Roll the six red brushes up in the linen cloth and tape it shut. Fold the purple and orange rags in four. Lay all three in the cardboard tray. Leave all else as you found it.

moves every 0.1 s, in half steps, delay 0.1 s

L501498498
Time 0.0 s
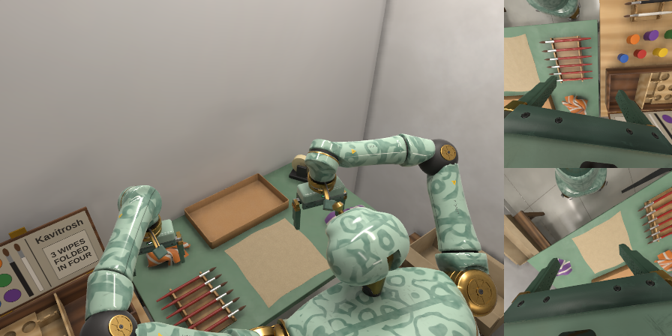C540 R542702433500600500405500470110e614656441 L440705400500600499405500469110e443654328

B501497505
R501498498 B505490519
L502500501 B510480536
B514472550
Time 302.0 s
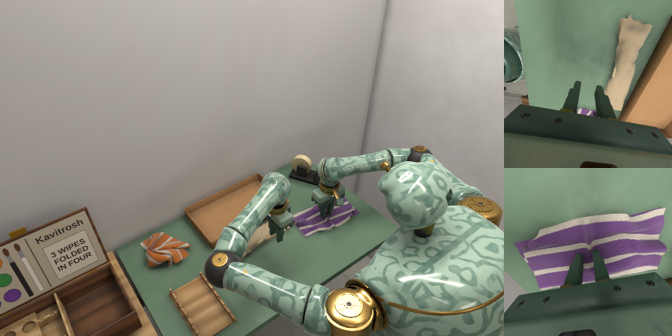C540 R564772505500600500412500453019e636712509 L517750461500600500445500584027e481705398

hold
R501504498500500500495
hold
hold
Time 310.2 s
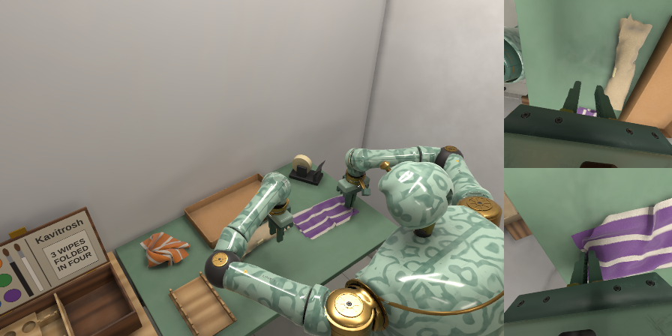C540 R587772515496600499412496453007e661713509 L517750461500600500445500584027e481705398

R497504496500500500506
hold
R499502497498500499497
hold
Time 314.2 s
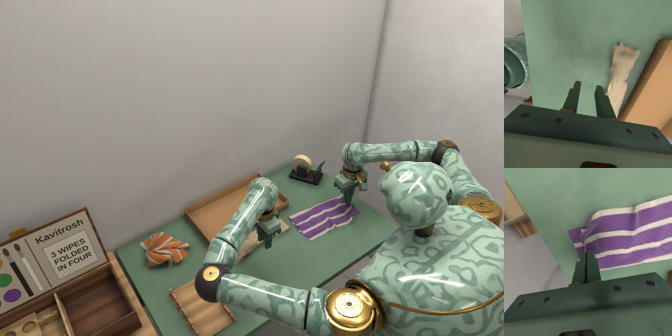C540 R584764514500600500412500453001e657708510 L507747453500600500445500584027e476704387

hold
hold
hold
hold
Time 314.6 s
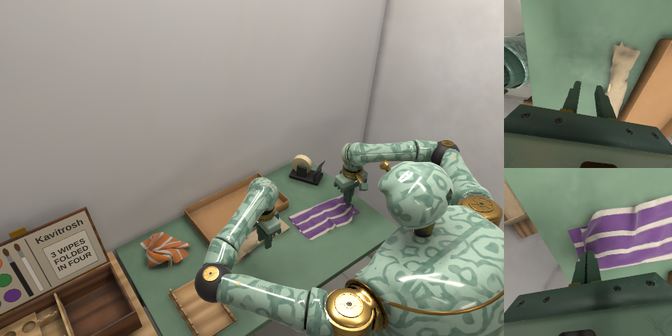C540 R584764514500600500412500453001e657708510 L507747453500600500445500584027e476704387

hold
hold
hold
hold
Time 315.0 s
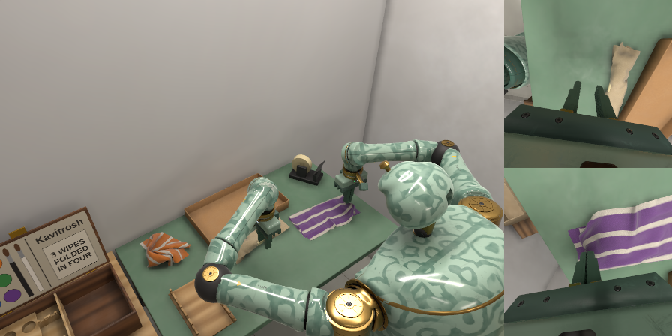C540 R584764514500600500412500453001e657708510 L507747453500600500445500584027e476704387

hold
hold
hold
hold
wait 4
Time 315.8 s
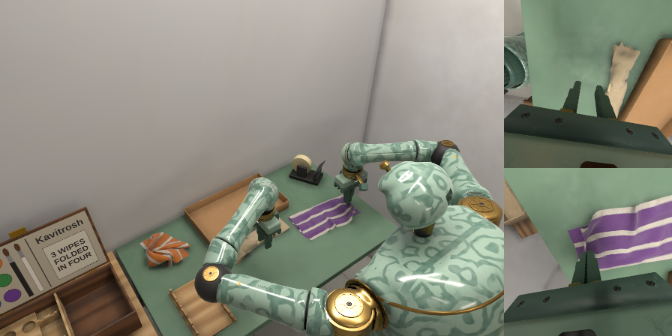C540 R584764514500600500412500453001e657708510 L507747453500600500445500584027e476704387

hold
hold
hold
hold
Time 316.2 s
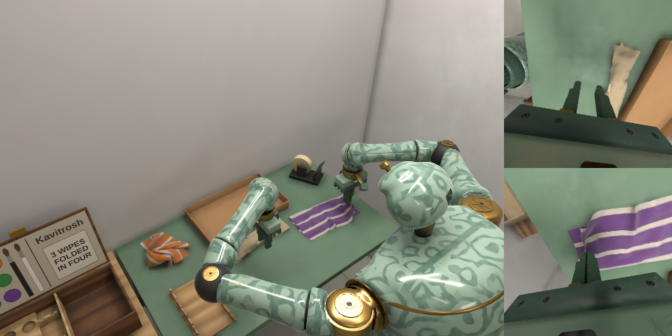C540 R584764514500600500412500453001e657708510 L507747453500600500445500584027e476704387

hold
hold
hold
hold
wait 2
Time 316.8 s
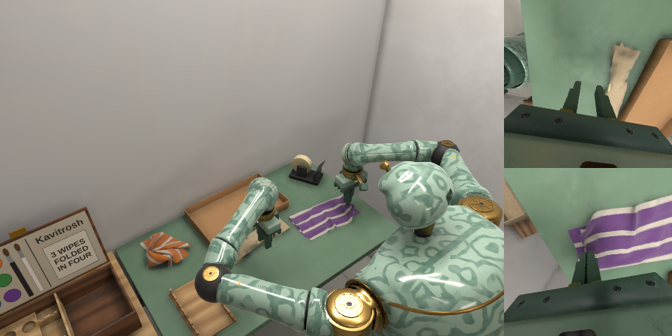C540 R584764514500600500412500453001e657708510 L507747453500600500445500584027e476704387

hold
hold
hold
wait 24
R506502501
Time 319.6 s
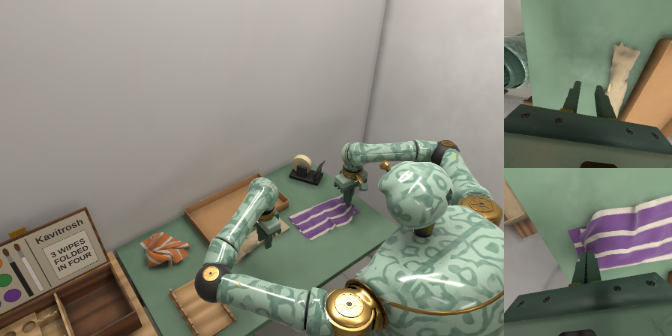C540 R584764514500600500412500453001e657708510 L507747453500600500445500584027e476704387

R513506505
R515508506499500502500
R514508507
R509508509
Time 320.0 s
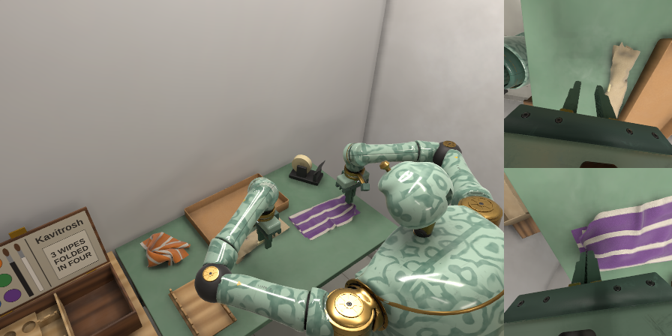C540 R587765515499600500412499453001e660709509 L507747453500600500445500584027e476704387

R503508508
R501510507
R500510509
R500510509
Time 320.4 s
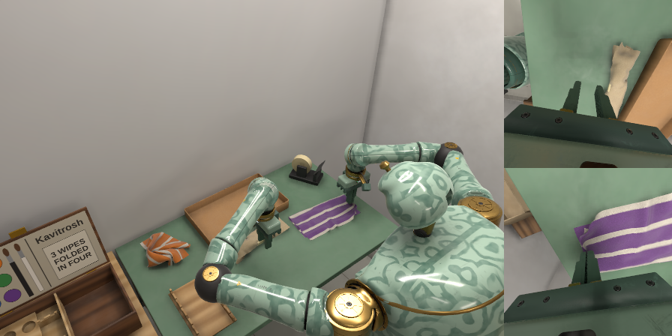C540 R588768517499600499412499453001e660710509 L507747453500600500445500584027e476704387

R500510509
R500510509
R500510509
R500506504
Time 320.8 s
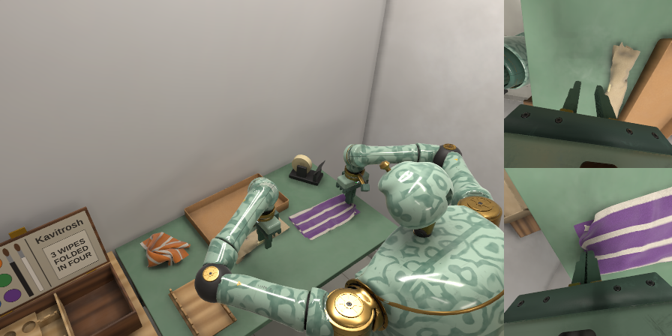C540 R588770519500600499412499452001e659712509 L507747453500600500445500584027e476704387

hold
hold
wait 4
R499498497500500500512
R499498497500500500526
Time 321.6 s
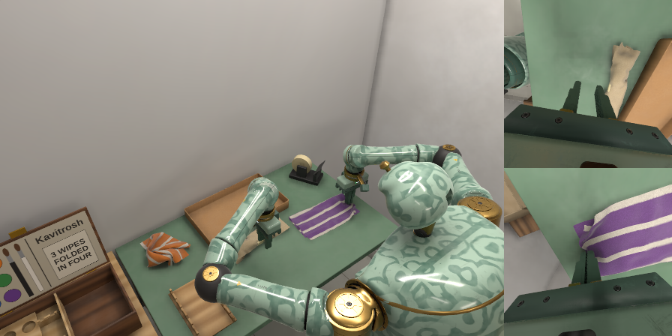C540 R587771519499600499412499453001e659712509 L507747453500600500445500584027e476704387

R498496499
R499494497
R501492494
R505488491
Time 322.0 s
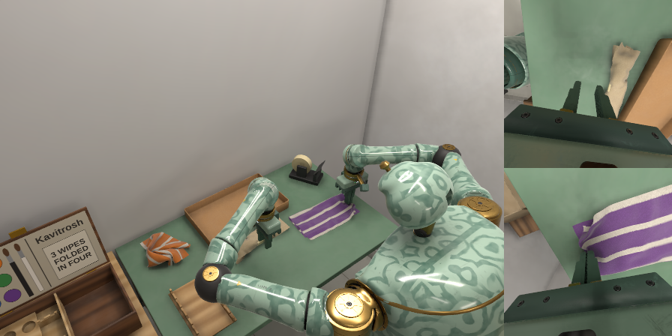C540 R587770519499600500412499452027e659711509 L507747453500600500445500584027e476704387

R506486489
R504486488
hold
R501496498
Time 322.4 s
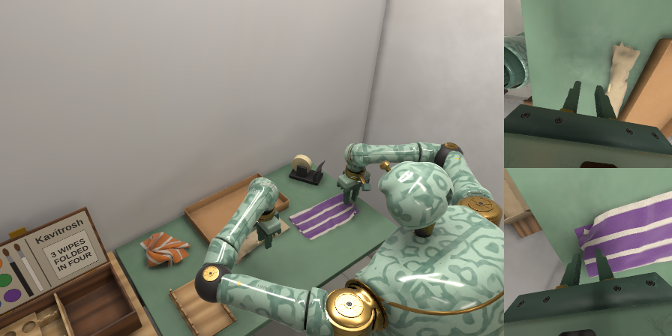C540 R588767517499600500412499453027e660710509 L507747453500600500445500584027e476704387

hold
hold
R486500493500498500500
R470502484500496500500
R463502481501496498500
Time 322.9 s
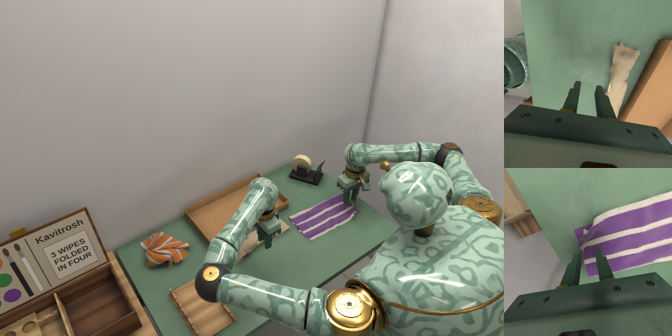C540 R586768516499600499412499452027e657710509 L507747453500600500445500584027e476704387

R465502481
R470506484502498501500
R475510487
R482512491500498500500
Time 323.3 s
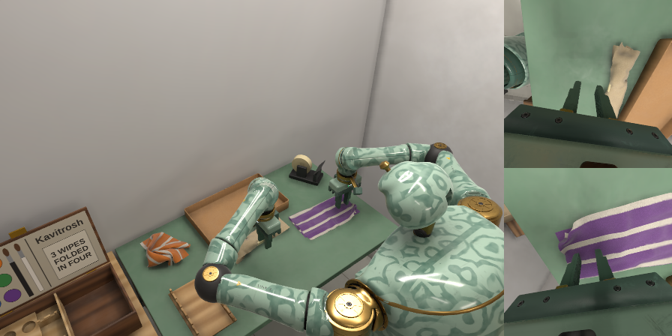C540 R578769513500600500413500450027e650711510 L507747453500600500445500584027e476704387

R488514494
R494512495
R499508497
Re498512499
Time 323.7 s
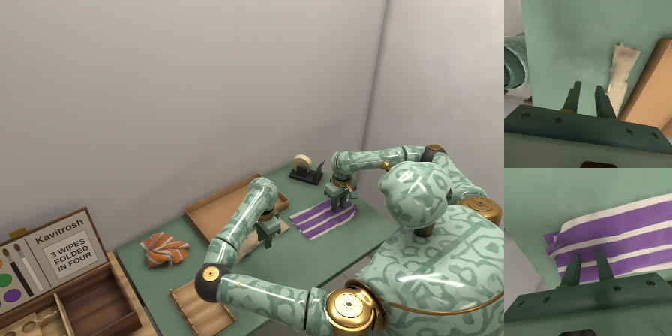C540 R576772511500600500414500449027e648712510 L507747453500600500445500584027e476704387

R500500500
hold
hold
R501502498
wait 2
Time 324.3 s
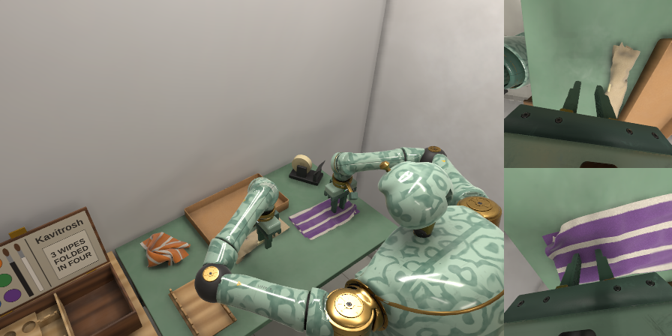C540 R576772511500600500414500449027e648713509 L507747453500600500445500584027e476704387

R505502503
R511502506
R514502507
R514502507
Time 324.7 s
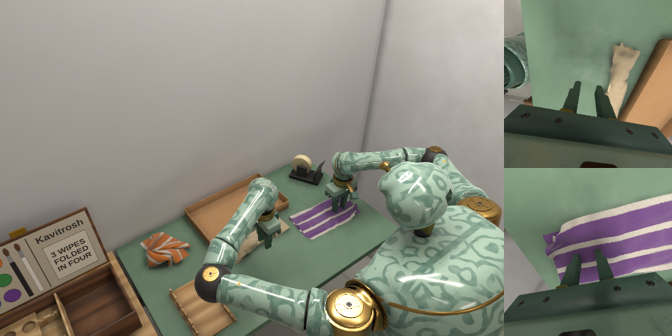C540 R578772512500600500414500449027e650713510 L507747452500600500445500584027e476704387

R514502507
R514502507
R514502507
R514502507
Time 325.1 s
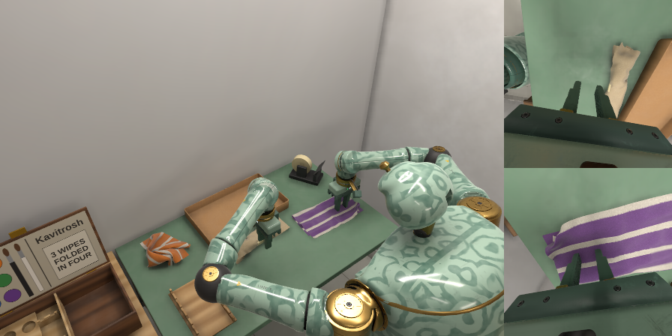C540 R580772514500600500414500449027e652713509 L507747453500600500445500584027e476704387

hold
hold
hold
R511502506
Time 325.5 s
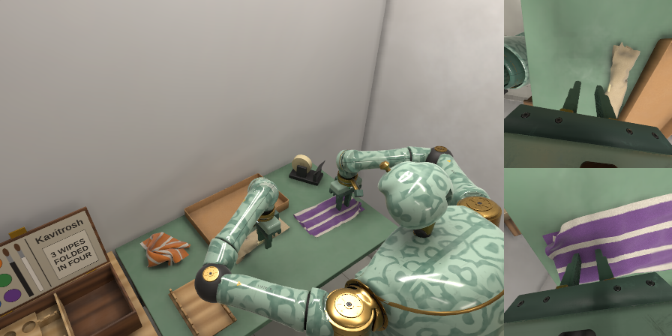C540 R581772515500600500414500449027e653713509 L507747453500600500445500584027e476704387

R521502511500498500500
R524502515500496500500
R522502514
R522502514500498500500
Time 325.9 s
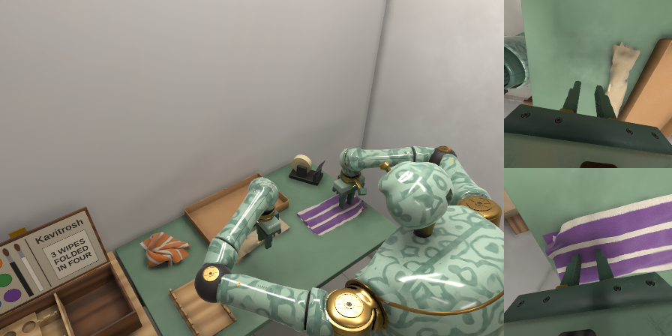C540 R585772517500600500415500448027e657713509 L507747453500600500445500584027e476704387

R524502515500498500500
R524502515500498500500
R524502515500496500500
R522502514
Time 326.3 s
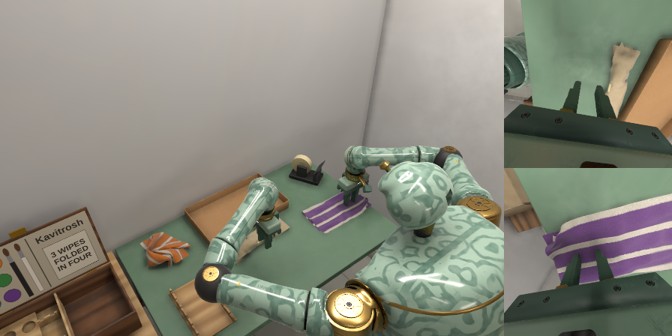C540 R590772520500600500416500446027e661713509 L507747453500600500445500584027e476704387

R523502512500498500500
R514502507
hold
hold
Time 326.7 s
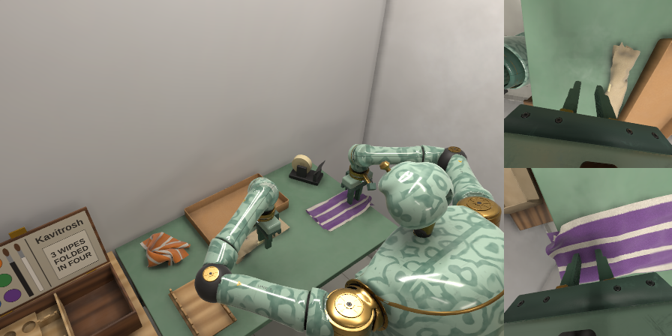C540 R593772522500600500417500445027e664713508 L507747453500600500445500584027e476704387

hold
hold
hold
hold
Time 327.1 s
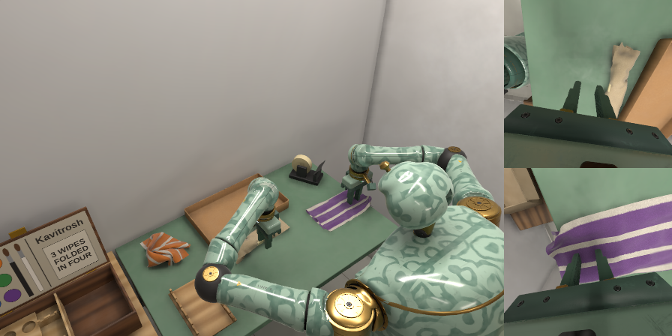C540 R593772522500600500416500445027e664713508 L507747453500600500445500584027e476704387

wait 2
R505484503496500507504
R511464506490502515507
R513458509488502519500
R515466510487502520500
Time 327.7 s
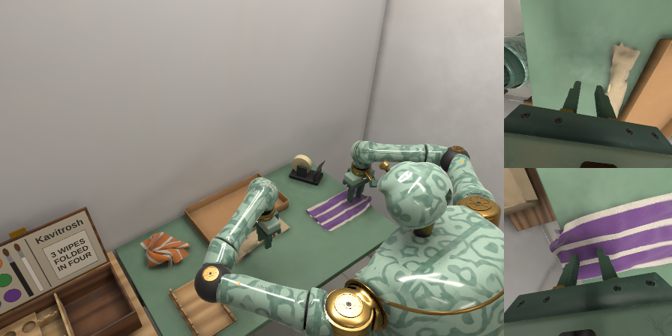C540 R594767523493600495416492446034e669712507 L507747453500600500445500584027e476704387

R519480512485502524500
R525490517484500526505
R530494520483500527500
R530496520482500529500
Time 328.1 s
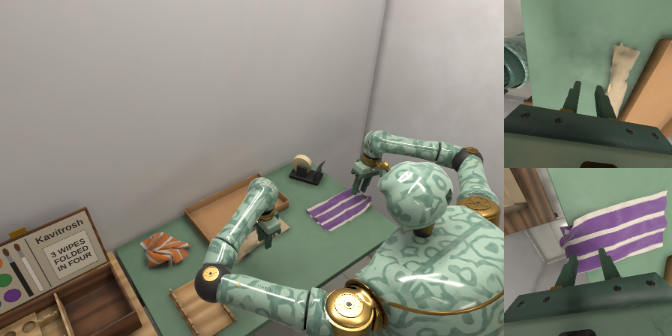C540 R598764527475596484419471448039e679713504 L507747453500600500445500584027e476704387

R528496519482500529500
R528498519482500529504
R528500519483500527500
R527504518483500527500
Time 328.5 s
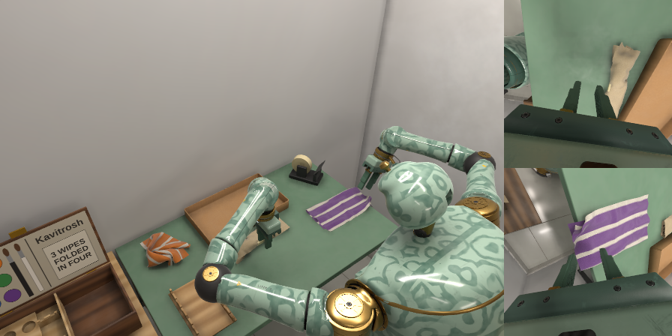C540 R605763531456585472428447454043e686715500 L507747453500600500445500584027e476704387

R521512516482500529500
R517518511481500528500
R510524507482500527500
R506530505483500527503
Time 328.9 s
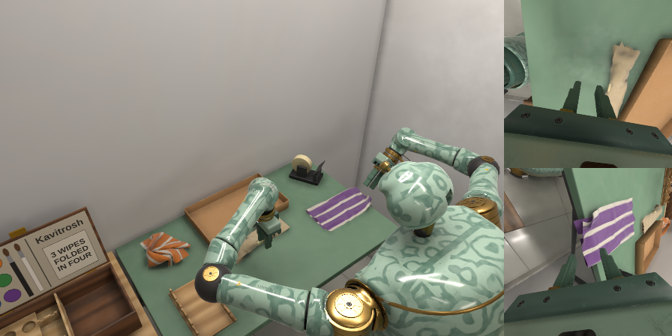C540 R609766534439569461442428463043e686719499 L507747453500600500445500584027e476704387

R504532505485500528500e483542498
R504530505484500526500e473568491
R504520502490500515500e481554490
hold
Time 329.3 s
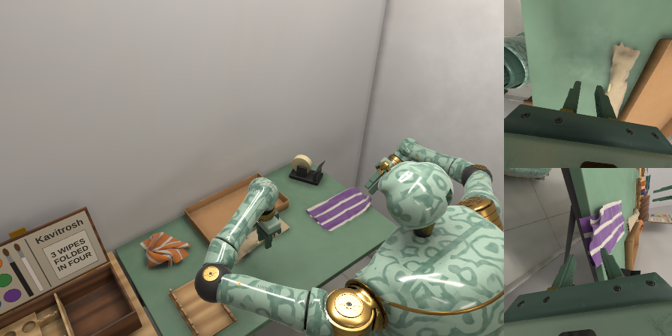C540 R610773535427551454457414473046e682730497 L507747453500600500445500584027e476704387

R501498498
R501498498500500500500
hold
hold
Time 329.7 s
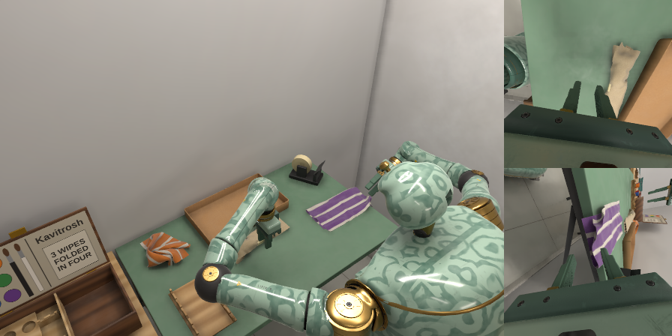C540 R610773535427550453458413473046e682730497 L507747453500600500445500584027e476704387

hold
R492504494500500500507
R484508487500500500512
R481510485e497516494
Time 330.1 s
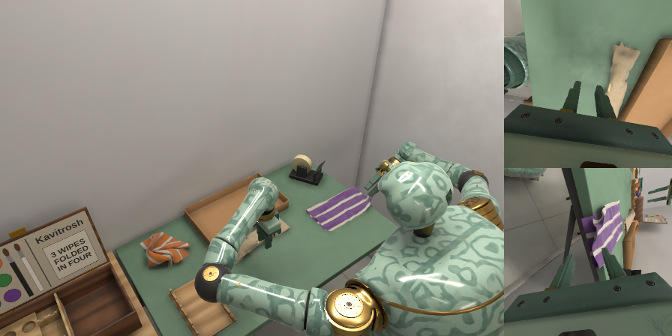C540 R608774534427550453458413473058e682731497 L507747453500600500445500584027e476704387

R481508488e495520493
R482504486e497516494
R482500486e501510494
R481498485
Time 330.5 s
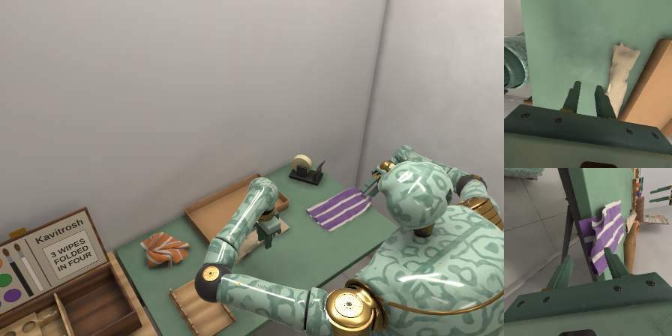C540 R604776531427550453458413473058e681734496 L507747453500600500445500584027e476704387

R481498485
R481498485
R482498486
R484498487
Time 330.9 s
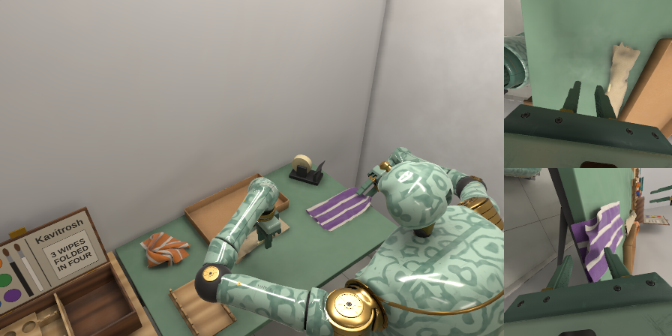C540 R600776528427550453458413473058e681735495 L507747453500600500445500584027e476704387

R486498488500500500494
R492496494
R498494499500500500492
R502492501
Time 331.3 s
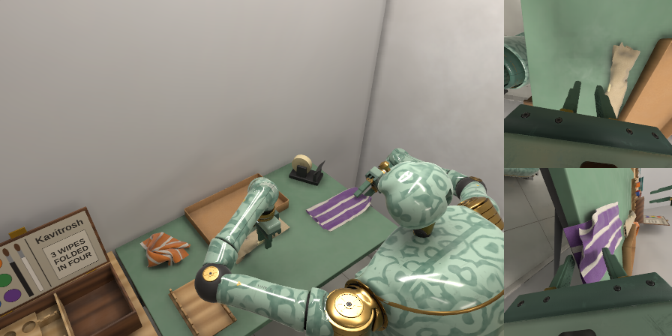C540 R598775527427550454458413473049e681735495 L507747453500600500445500584027e476704387

R504492500500500500492
R505492503
R507492504500500500493
R509492505
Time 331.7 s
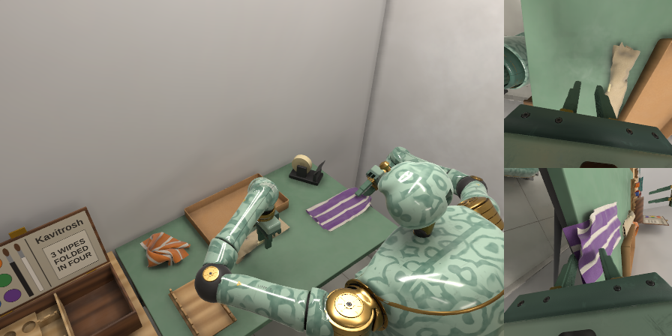C540 R599774527427550453458413473034e682735495 L507747453500600500445500584027e476704387

R509494505500500500491
R507494504
R505492503500500500491
R504492502
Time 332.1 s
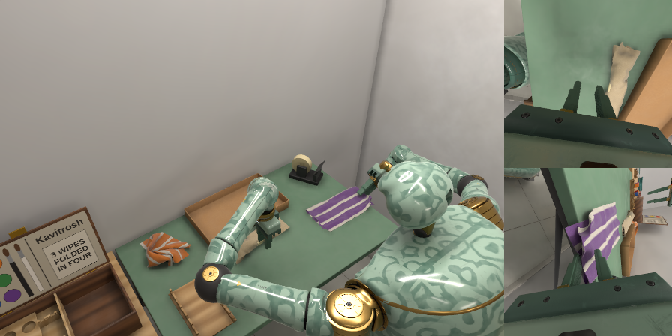C540 R601772528427550453458413473016e682734496 L507747453500600500445500584027e476704387

R504494502
R503496499
hold
hold
R500498500500500500495
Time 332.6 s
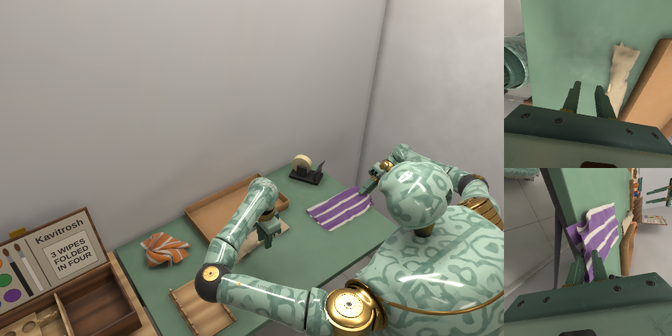C540 R601771529427550454458413473016e682733496 L507747453500600500445500584027e476704387

hold
hold
R501500498
R501500498500500500497
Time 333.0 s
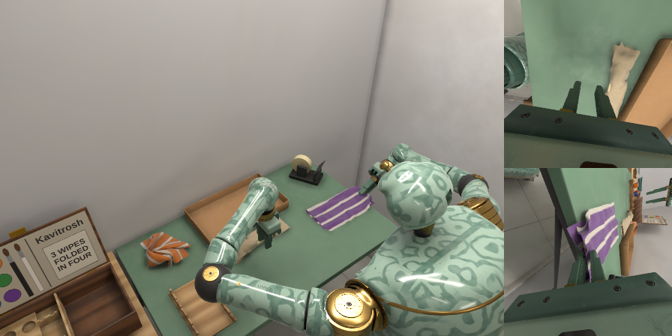C540 R601771529427550453458413473011e682733496 L507747453500600500445500584027e476704387

hold
hold
hold
R500500500500500500495
hold
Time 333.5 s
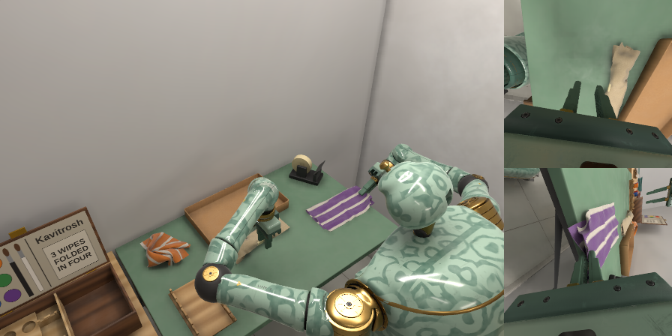C540 R601772529427550453458413473003e682733496 L507747453500600500445500584027e476704387

hold
hold
R496484495504502497500
R490468493505502494500
R489462492505502491500
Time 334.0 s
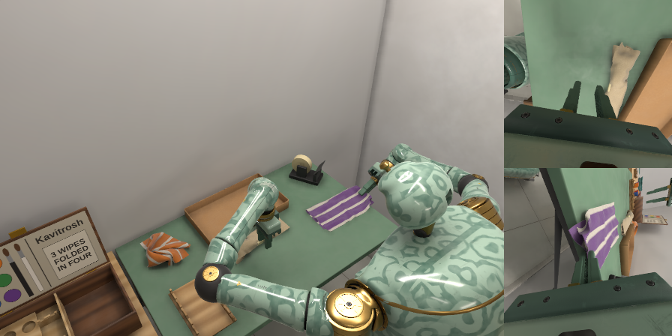C540 R600770528427552455456415472003e684732496 L507748453500600500445500584027e476704387

R487462491506502489500
R481464488509502487500
R478464486510502485500
R476468485510502481500
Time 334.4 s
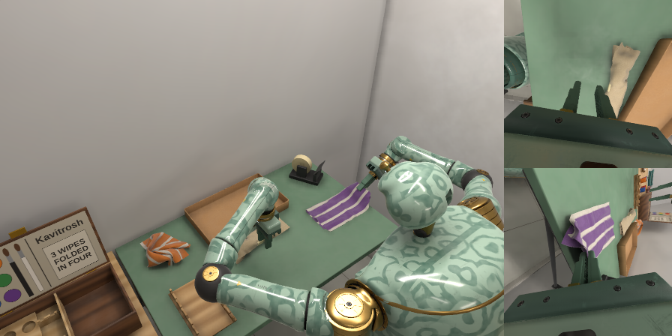C540 R596762526432561459448421468003e684727497 L507747453500600500445500584027e476704387

R473470483511504479500
R471470482513504480500
R471470482513502480500
R469478482513500475500
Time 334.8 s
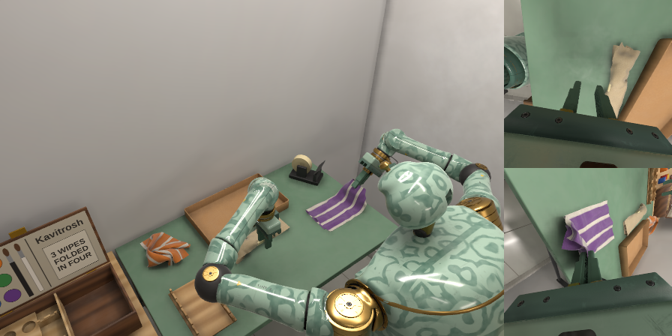C540 R590755523441574467436433463003e681723501 L507747453500600500445500584027e476704387

R465484480515500472500
R465486480516500470500
R466488478518500469500
R464494479518500469500
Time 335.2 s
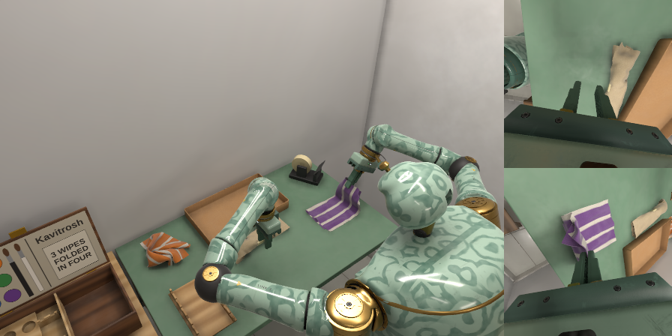C540 R583752519459588476424452457003e669718506 L507747453500600500445500584027e476704387

R464498479516500470500
R465506480515500472500
R467512481518500471500
R465516480518500471500
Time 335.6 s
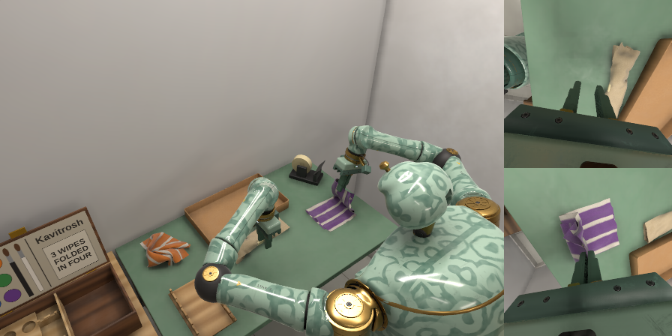C540 R575752515479597488415476452003e654713509 L507747453500600500445500584027e476704388

R465518480518500471500
R469520482517500473500
R474520484516500474500
R478522486515500476500
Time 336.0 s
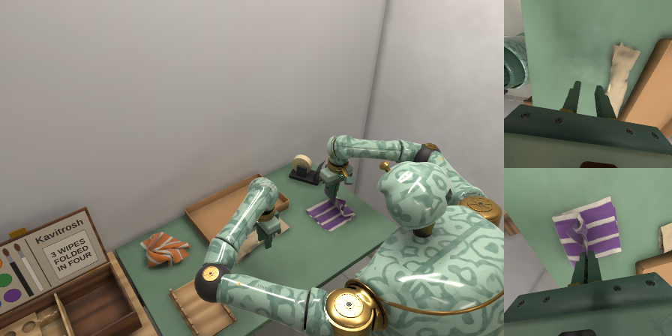C540 R568757511501600501413501451003e637709509 L507748453500600500445500584027e476704388

R480524487512500477500
R480524487512500477500
R481522488513500480500
R489514492509500487500
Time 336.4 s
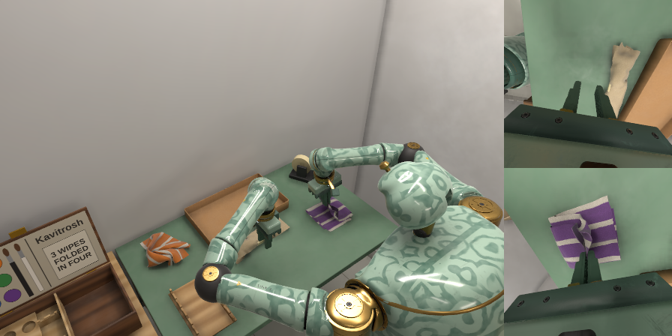C540 R563762508519598511415522452003e624707506 L507747453500600500445500584027e476704387

hold
hold
hold
R495506493505498491500
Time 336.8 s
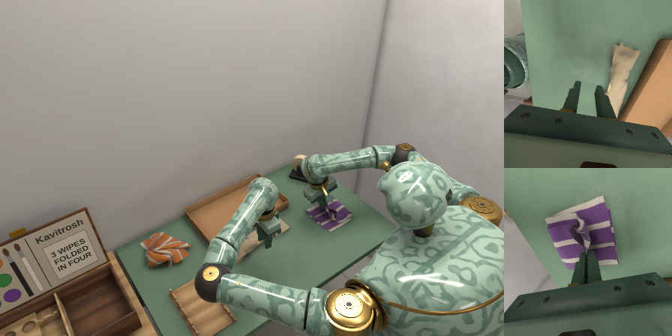C540 R562763508522597513416526452003e622706506 L507747453500600500445500584027e476704387

R490512486510498481500
R484512483514496478500
R486512484513496480500
R490512486512498481500
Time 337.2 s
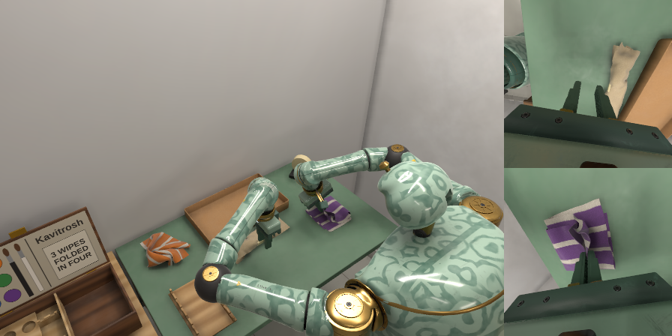C540 R560766505534592521421540453003e611705500 L507748453500600500445500584027e476704387

R492512489512498481500e454506471
R491512491512498481500
R494512490511500483500
R497506494
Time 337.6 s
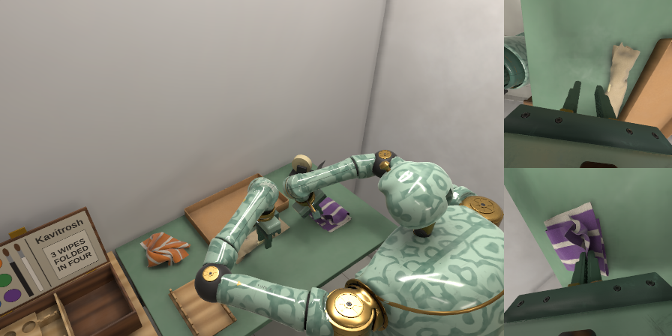C540 R558769503547584529429555456003e601706494 L507747453500600500445500584027e476704387

hold
R502498501500500500500
hold
hold
